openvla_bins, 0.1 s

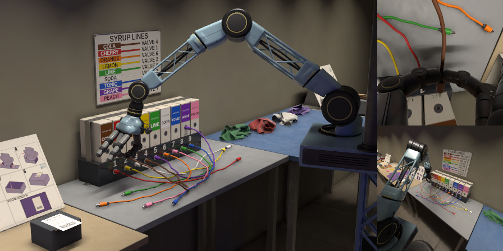R -257 129 2147, -22 97 15, -62 -2 -79, 0, tips 0 -10 158, 30 114 166, 0 13 160, -30 117 163. Base. Camera 781, 0 -97 -24

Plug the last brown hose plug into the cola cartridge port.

122 125 133 126 129 126 1 128 128 128 128 128 128 128 128 128 128 127 129 128 128 128
